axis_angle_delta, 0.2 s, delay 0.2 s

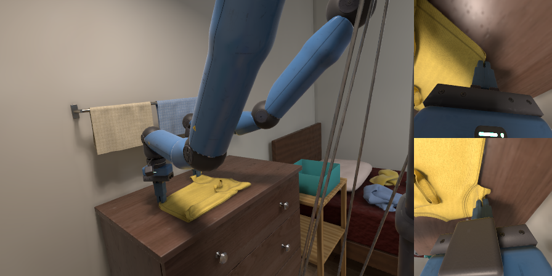R 630 -96 233, 0 0 -100, 93 38 0, 4. L 582 123 215, 0 0 -100, 86 52 0, 3. Base. Camera -107 534 558, 71 -68 -18, -70 -70 -10

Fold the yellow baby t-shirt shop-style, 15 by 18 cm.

right position: -2.3 0.0 1.9; rotation: -0.14 -0.24 -0.96 8.3; gripper: 0.0
left position: -0.8 0.1 0.7; rotation: -0.15 -0.20 -0.97 11.7; gripper: 0.0
base: 0.0 0.0 0.0
